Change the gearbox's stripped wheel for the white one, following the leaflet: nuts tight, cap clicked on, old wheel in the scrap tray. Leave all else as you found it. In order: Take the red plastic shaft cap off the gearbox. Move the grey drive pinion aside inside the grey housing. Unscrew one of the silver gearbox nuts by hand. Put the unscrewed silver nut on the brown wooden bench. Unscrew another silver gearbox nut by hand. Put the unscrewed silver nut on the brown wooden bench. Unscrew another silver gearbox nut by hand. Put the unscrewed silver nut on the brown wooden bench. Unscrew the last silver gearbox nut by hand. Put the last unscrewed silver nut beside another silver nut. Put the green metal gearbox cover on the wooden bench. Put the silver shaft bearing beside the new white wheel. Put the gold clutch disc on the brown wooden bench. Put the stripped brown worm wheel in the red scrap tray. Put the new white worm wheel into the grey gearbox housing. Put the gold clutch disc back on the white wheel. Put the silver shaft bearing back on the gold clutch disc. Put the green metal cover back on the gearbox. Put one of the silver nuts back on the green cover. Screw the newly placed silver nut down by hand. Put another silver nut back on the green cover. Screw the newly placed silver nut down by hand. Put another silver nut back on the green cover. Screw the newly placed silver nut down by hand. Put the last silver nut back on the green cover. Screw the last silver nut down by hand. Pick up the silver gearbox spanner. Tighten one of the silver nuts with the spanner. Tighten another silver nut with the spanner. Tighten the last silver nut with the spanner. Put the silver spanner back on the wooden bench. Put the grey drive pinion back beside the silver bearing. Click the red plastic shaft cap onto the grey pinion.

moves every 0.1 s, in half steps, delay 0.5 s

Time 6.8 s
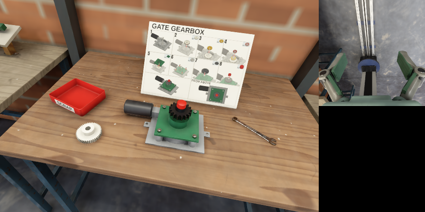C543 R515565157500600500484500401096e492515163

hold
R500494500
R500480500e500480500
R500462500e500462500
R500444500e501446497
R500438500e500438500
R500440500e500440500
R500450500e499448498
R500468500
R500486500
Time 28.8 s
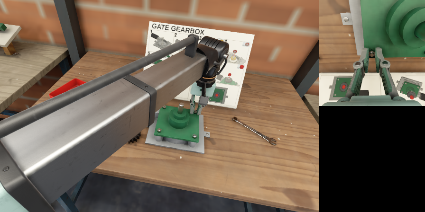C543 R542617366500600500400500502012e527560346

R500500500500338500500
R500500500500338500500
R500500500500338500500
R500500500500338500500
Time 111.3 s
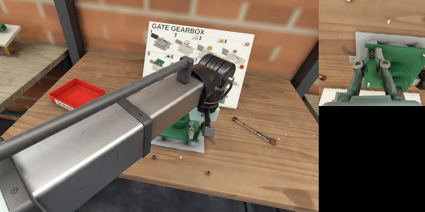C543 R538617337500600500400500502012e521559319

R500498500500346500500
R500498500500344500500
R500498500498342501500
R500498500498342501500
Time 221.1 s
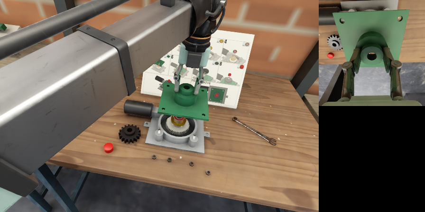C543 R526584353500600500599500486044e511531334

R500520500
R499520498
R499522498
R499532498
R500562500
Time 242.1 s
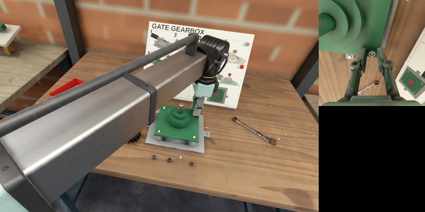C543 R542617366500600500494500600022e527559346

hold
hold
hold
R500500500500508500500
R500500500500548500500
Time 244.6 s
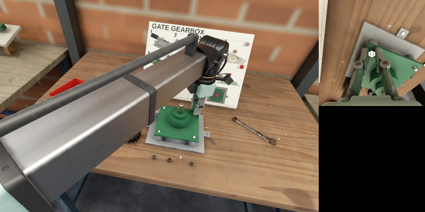C543 R542617366500600500498500400012e527559347

R500500500500658500500
R500500500500658500500
R500500500500652500500
R500500500502610499500
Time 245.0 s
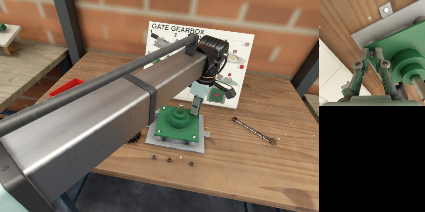C543 R542617366500600500422500437012e527559347

R500500500500564500510
R500500500500526500509
hold
hold
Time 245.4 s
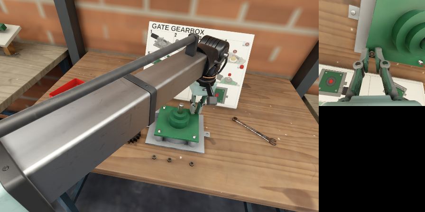C543 R542617366500600500402500518012e527559347

R500500500500492500500
R500500500500452500500
R500500500500404500500
R500500500500368500500
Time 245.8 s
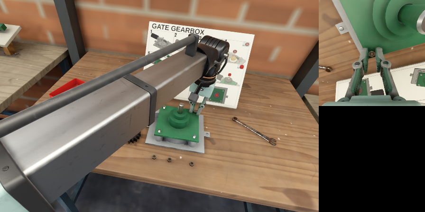C543 R542617366500600500410500544022e527559346

R500500500500350500500
R500500500500344500500
R500500500500342500500
R500500500500342500500
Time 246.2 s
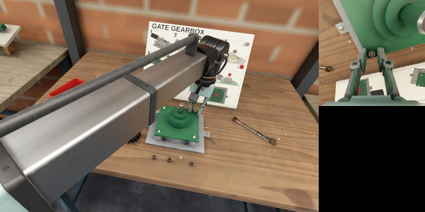C543 R542617366500600500403500526022e527559347

R500500500500342500500
R500500500500342500500
R500500500500342500500
R500500500500342500500
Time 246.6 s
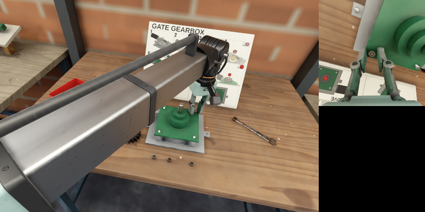C543 R542617366500600500416500445022e527559347

R500500500500342500500
R500500500500342500500
R500500500500342500500
R500500500500342500500
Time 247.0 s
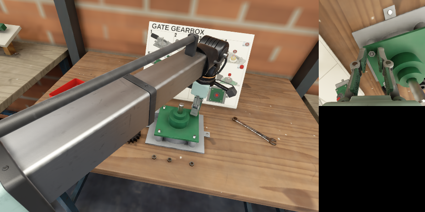C543 R542617366500600500477500403022e527559346

R500500500500342500500
R500500500500342500500
R500500500500342500500
R500500500500342500500
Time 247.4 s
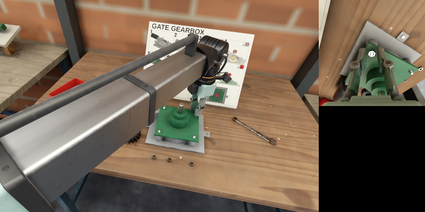C543 R542617366500600500568500427022e526559346

R500500500500342500500
R500500500500342500500
R500500500500342500500
R500500500500342500500
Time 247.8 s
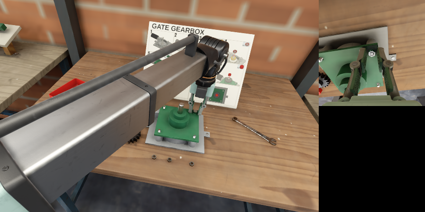C543 R542617366500600500600500505022e527559346

R500500500500350500479
R500500500500390500500
hold
R500500500500474500500
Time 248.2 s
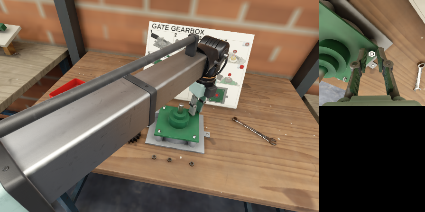C543 R542617366500600500568500573022e527559346

R500500500500500500500
R500500500500546500500
R500500500500594500500
R500500500500632500500
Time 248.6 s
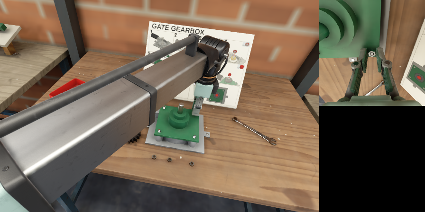C543 R542617366500600500501500600013e527559346

R500500500499650498500
R500500500499656498500
R500500500499658498500
R500500500500658500500
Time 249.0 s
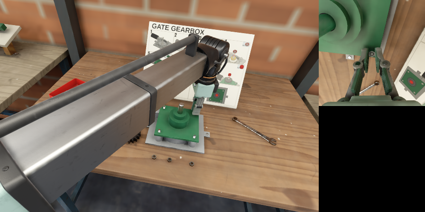C543 R542617366499600500507500600012e527559346

R500500500500658500500
R500500500500658500500
R500500500500658500500
R500500500500658500500
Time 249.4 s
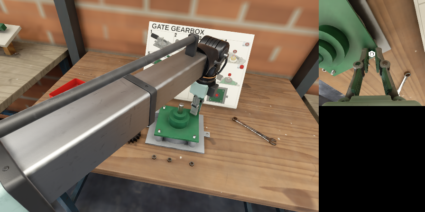C543 R542617366500600500583500555012e527559347

R500500500500658500500
R500500500500658500500
R500500500500658500500
R500500500500658500500
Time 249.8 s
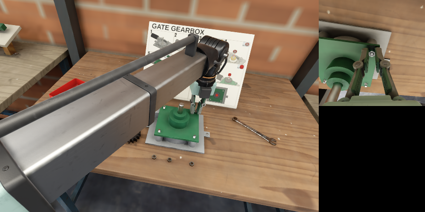C543 R542617366500600500598500483012e527559346

R500500500500658500500
R500500500500658500500
R500500500500658500500
R500500500500658500500
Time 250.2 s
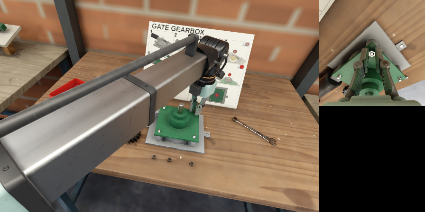C543 R542617366500600500550500413012e527559347

R500500500500658500500
R500500500500658500500
R500500500500658500500
R500502500500658500500
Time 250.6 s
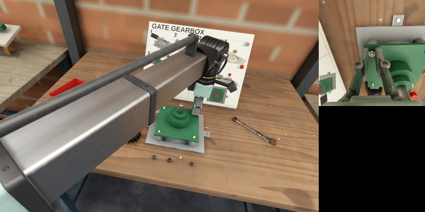C543 R542617366500600500456500410012e527559347

R500502500500650500500
R500500500500610500500
R500500500500564500500
hold
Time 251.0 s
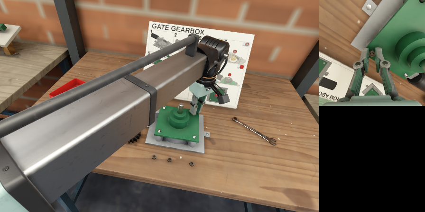C543 R542617366500600500403500476012e527559346

hold
hold
hold
hold
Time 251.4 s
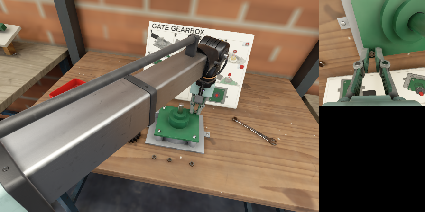C543 R542617366500600500409500541012e527560346

R500500500500500500510
R500500500500500500509
hold
hold
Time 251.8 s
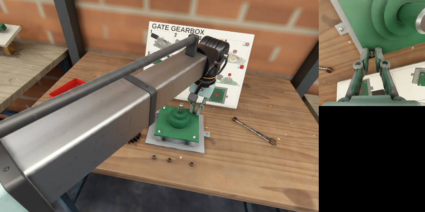C543 R542617366500600500411500545012e527560346

R500500500500474500500
R500500500500426500500
R500500500500384500500
R500500500500356500500
R500500500500348500500
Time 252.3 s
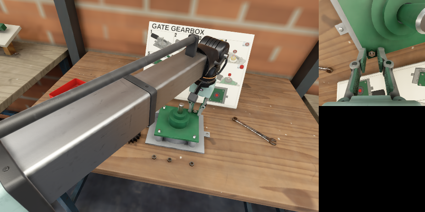C543 R542617366500600500411500545022e527560346

R500500500500344500500
R500500500500342500500
R500500500500342500500
R500500500500342500500
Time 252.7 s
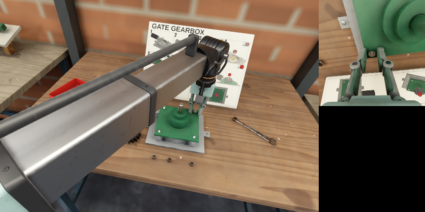C543 R542617366500600500400500506022e527560346

R500500500500342500500
R500500500500342500500
R500500500500342500500
R500500500500342500500
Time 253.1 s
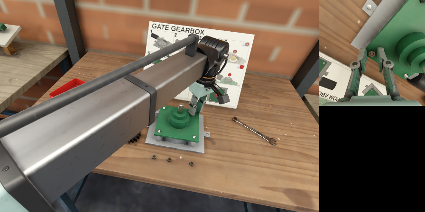C543 R542617366500600500438500421022e527560347

R500500500500342500500
R500500500500342500500
R500500500500342500500
R500500500500342500500
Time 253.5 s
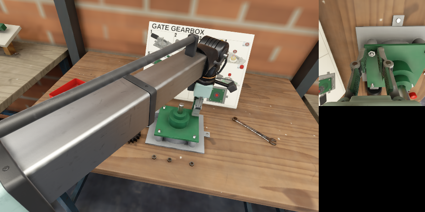C543 R542617366500600500520500402022e527560346

R500500500500342500500
R500500500500342500500
R500500500500342500500
R500500500500342500500
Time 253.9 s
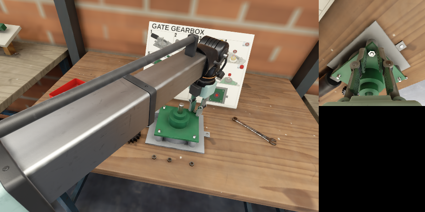C543 R542617366500600500582500443022e527560346

R500500500500342500500
R500500500500342500500
R500500500500342500500
R500500500500368500479
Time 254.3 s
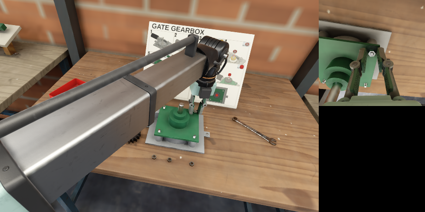C543 R542617366500600500596500527022e527560346

R500500500500414500500
hold
R500500500500484500500
hold
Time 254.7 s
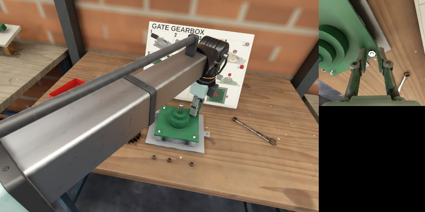C543 R542617366500600500531500595022e527560346

hold
R500500500500526500500
R500500500500570500500
R500502500500614500500
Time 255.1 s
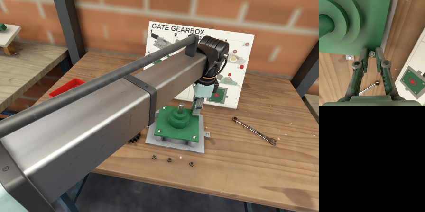C543 R542617366500600500494500600013e527560346

R500502500500638500500
R500502500500648500500
R500502500500652500500
R500502500500654500500
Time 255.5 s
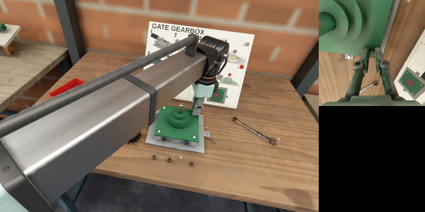C543 R542617366500600500500500600012e527560346

R500502500500654500500
R500502500500654500500
R500502500500652500500
R500502500500652500500
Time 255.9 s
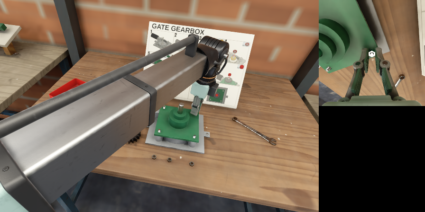C543 R542617366500600500575500567012e527560346

R500502500500654500500
R500502500500654500500
R500502500500654500500
R500502500501654502500
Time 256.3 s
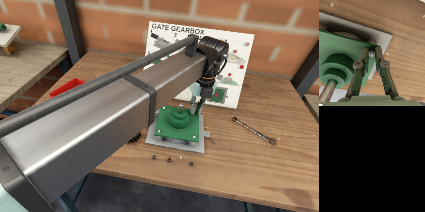C543 R542617366500600500599500488012e526560346

R500502500501654502500
R500502500501654502500
R500502500500654500500
R500502500500652500500
